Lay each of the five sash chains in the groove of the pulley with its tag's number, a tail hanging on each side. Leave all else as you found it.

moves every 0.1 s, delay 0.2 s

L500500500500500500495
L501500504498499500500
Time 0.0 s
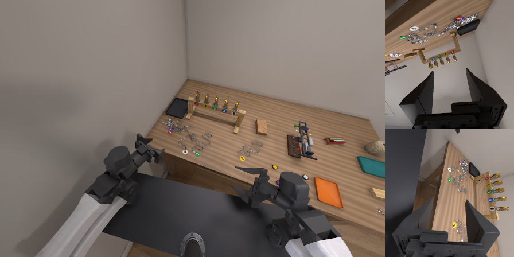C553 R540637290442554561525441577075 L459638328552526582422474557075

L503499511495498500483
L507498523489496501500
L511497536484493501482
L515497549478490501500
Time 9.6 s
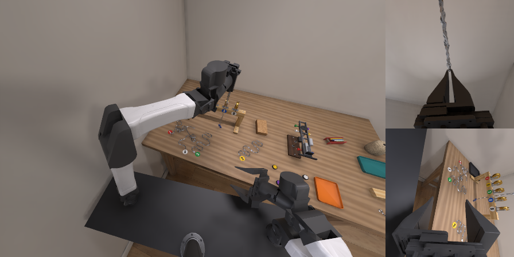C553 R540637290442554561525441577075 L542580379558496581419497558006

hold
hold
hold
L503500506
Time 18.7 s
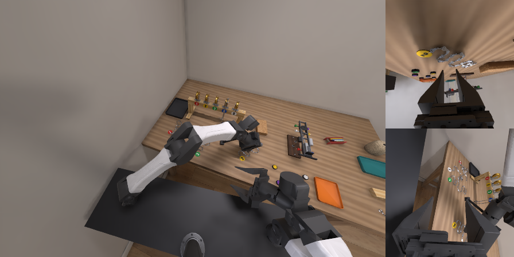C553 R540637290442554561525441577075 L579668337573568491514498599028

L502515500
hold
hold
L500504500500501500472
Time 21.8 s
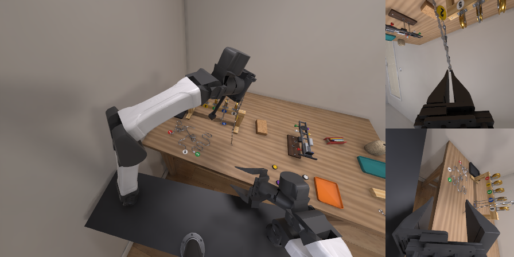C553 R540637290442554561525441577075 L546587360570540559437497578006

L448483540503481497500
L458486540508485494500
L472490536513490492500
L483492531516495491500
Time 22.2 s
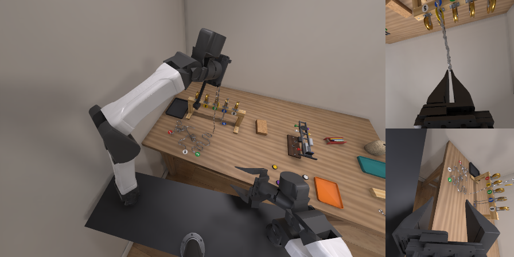C553 R540637290442554561525441577075 L523581377550540577417497556006

L490494524516498491500
L494494518513499492500
L496495513510500494500
L498495509508500496500
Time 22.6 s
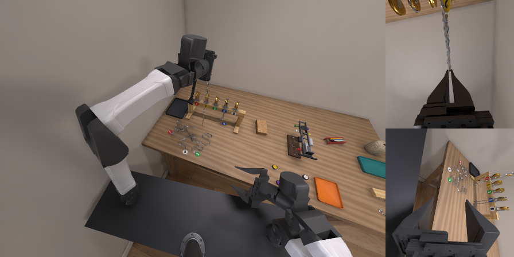C553 R540637290442554561525441577075 L517580388548520585413497549006

L499496505
hold
L500495501502501499500
hold
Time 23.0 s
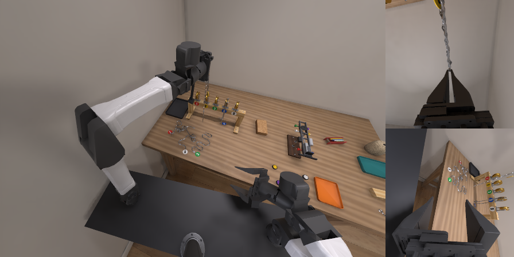C553 R540637290442554561525441577075 L516580391548512587413497549006

hold
hold
hold
hold
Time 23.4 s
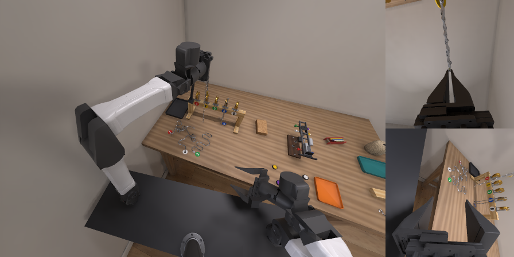C553 R540637290442554561525441577075 L516580391548512587413497549006

hold
hold
hold
L501495500
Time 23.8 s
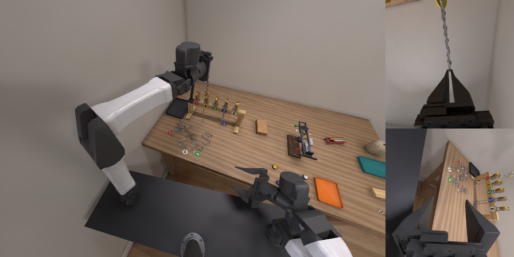C553 R540637290442554561525441577075 L516580391548512587413497549006

hold
hold
hold
hold
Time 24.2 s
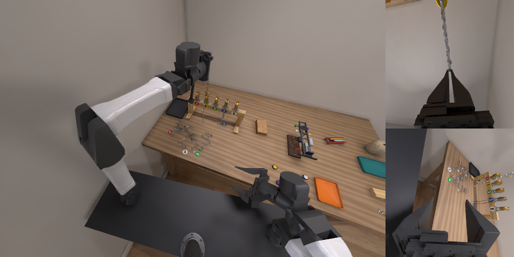C553 R540637290442554561525441577075 L516580391548512587413497549006

hold
hold
hold
hold
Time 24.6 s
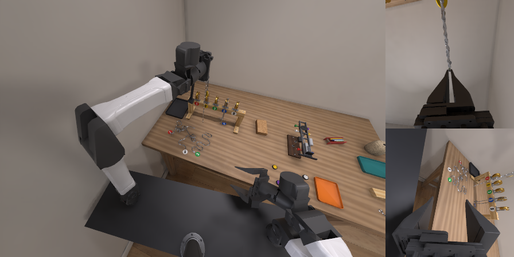C553 R540637290442554561525441577075 L516580391548512587413497549006

hold
hold
hold
hold
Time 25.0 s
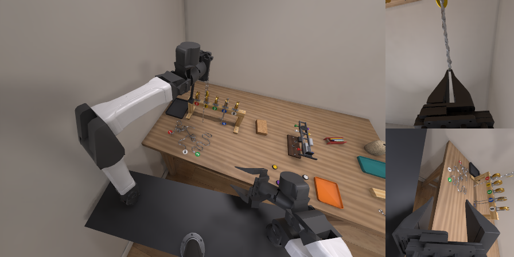C553 R540637290442554561525441577075 L516580391548512587413497549006

hold
hold
hold
hold
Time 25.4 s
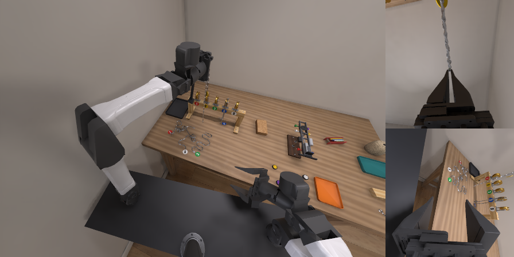C553 R540637290442554561525441577075 L516580391548512587413497549006

hold
hold
hold
hold
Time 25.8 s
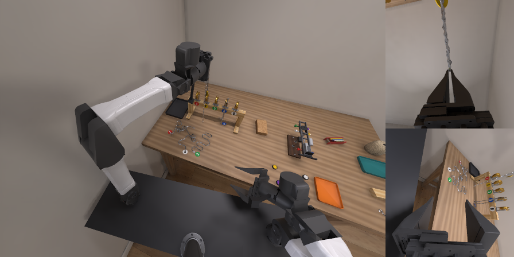C553 R540637290442554561525441577075 L516580391548512587413497549006

hold
hold
hold
hold
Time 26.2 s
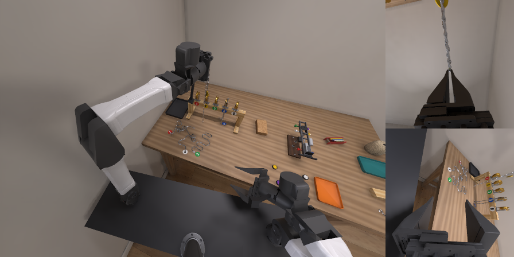C553 R540637290442554561525441577075 L516580391548512587413497549006

hold
hold
hold
hold
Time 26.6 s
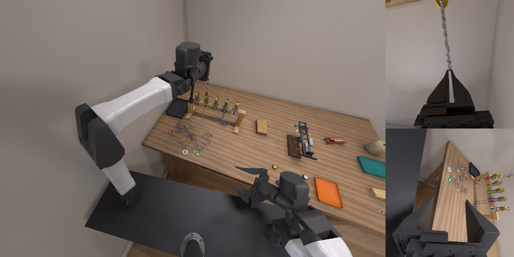C553 R540637290442554561525441577075 L516580391548512587413497549006

hold
hold
hold
hold
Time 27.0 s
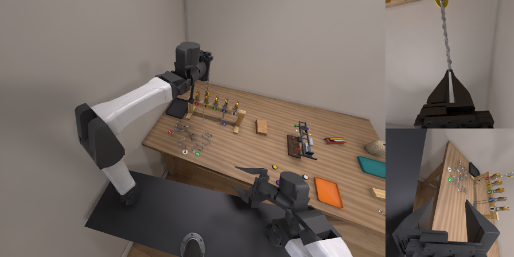C553 R540637290442554561525441577075 L516580391548512587413497549006

hold
hold
hold
hold
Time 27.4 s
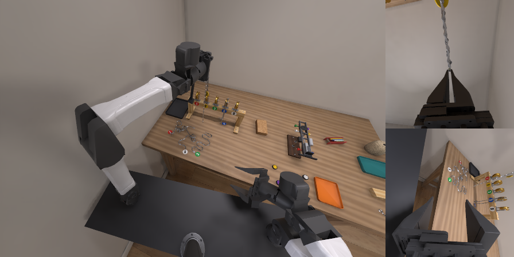C553 R540637290442554561525441577075 L516580391548512587413497549006

hold
hold
hold
hold
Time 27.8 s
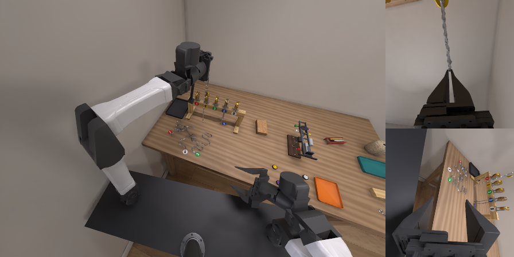C553 R540637290442554561525441577075 L516580391548512587413497549006

hold
hold
hold
hold
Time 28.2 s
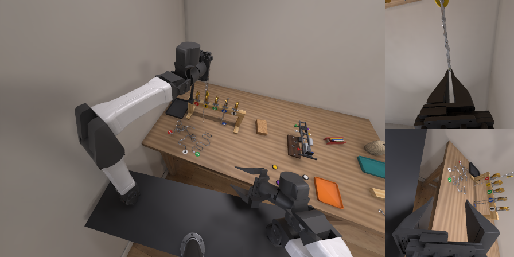C553 R540637290442554561525441577075 L516580391548512587413497549006

hold
hold
hold
hold
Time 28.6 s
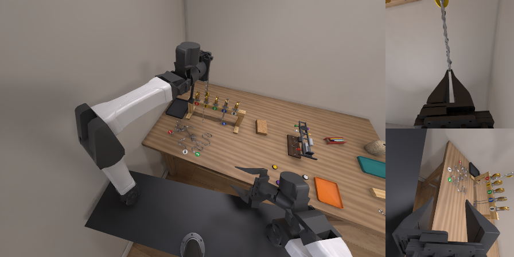C553 R540637290442554561525441577075 L516580391548512587413497549006

hold
hold
hold
hold
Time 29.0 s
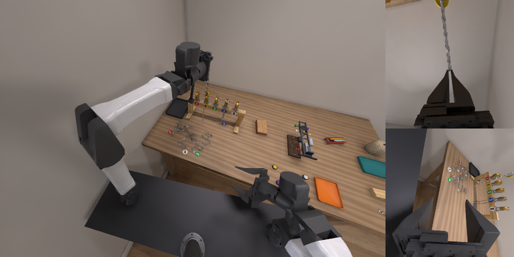C553 R540637290442554561525441577075 L516580391548512587413497549006

hold
hold
hold
hold
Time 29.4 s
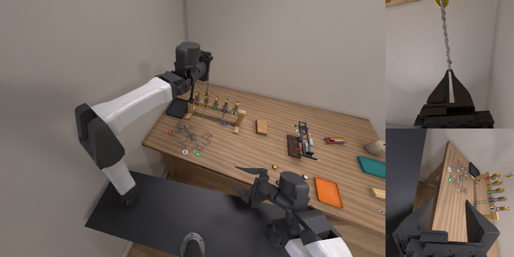C553 R540637290442554561525441577075 L516580391548512587413497549006

hold
hold
hold
hold
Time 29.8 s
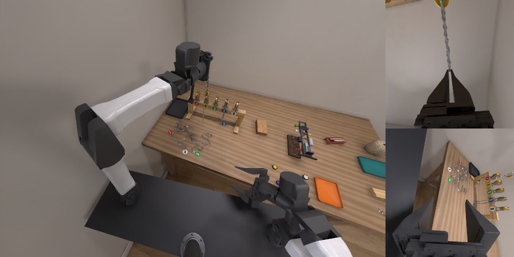C553 R540637290442554561525441577075 L516580391548512587413497549006

hold
hold
hold
hold
